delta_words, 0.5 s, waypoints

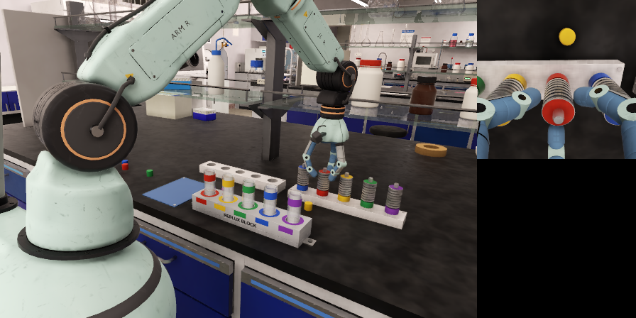R 239 297 807, 0 100 0, -42 0 91, 38, tips 0 -26 147, 24 14 147, -24 13 147. Base. Camera 1205, 1 31 95, 100 -2 0

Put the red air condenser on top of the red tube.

R down 7 tipaway 0 close 11t500505499i496498500m505497499
